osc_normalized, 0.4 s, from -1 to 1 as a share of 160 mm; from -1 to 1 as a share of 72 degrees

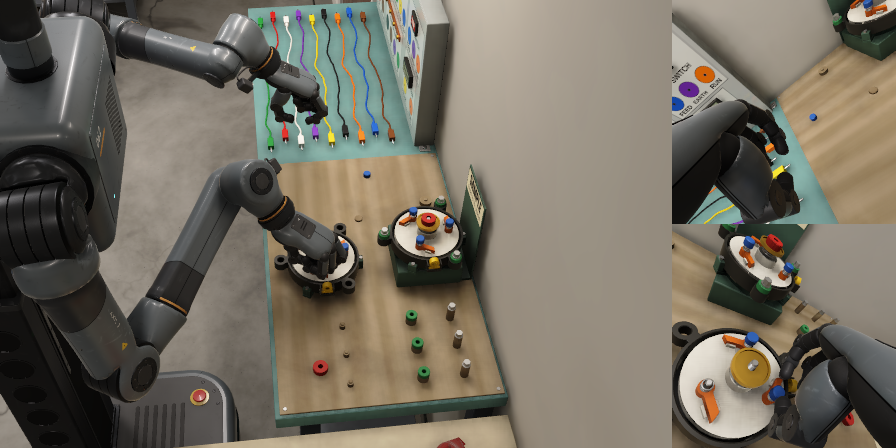R 430 -32 58, 0 -1 -100, 91 -41 0, 9, tips 17 28 108, 25 64 109, 6 44 75, -13 40 66. L 428 299 116, 0 0 -100, -100 -1 0, 9, tips 17 -28 108, 26 -65 109, 6 -44 75, -13 -40 67. Base. Camera 367 -922 1148, 7 67 -74, 99 -10 1

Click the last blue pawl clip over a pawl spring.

[-0.002, -0.192, 0.160, 0.000, -0.002, 0.039, 0.81, 0.000, 0.000, 0.000, 0.000, 0.000, 0.000, 0.000, 0.000, 0.000, 0.000, 0.000, 0.000, 0.381, -0.125, -0.159, 0.000, 0.000, 0.000, 0.78, 0.000, 0.000, 0.000, 0.000, 0.000, 0.000, 0.000, 0.000, 0.000, 0.000, 0.000, 0.000, 0.000, 0.000, 0.000]
